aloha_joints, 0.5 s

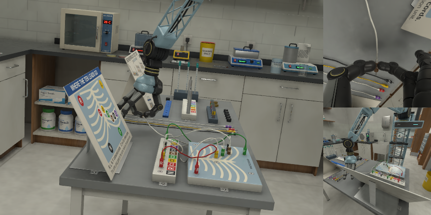R joints 26 83 -17 65 -138 -34 100, 730 -457 862, 12 3 -99, 95 28 12, 3, tips 0 -15 158, 30 101 173, 0 11 161, -30 112 168. Torso joints 828. Camera 908 1138 1298, -15 -96 -24, -99 13 9
[0.461, 1.450, -0.304, 1.139, -2.408, -0.591, 1.749, 0.02, 0.000, -0.015, 0.158, 0.030, 0.101, 0.173, 0.000, 0.011, 0.161, -0.030, 0.112, 0.168, 0.828]

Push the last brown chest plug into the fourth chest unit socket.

[0.540, 1.432, -0.163, 1.136, -2.645, -0.546, 1.880, 0.00, 0.000, 0.001, 0.147, 0.030, 0.098, 0.174, 0.000, -0.016, 0.142, -0.030, 0.108, 0.170, 0.829]
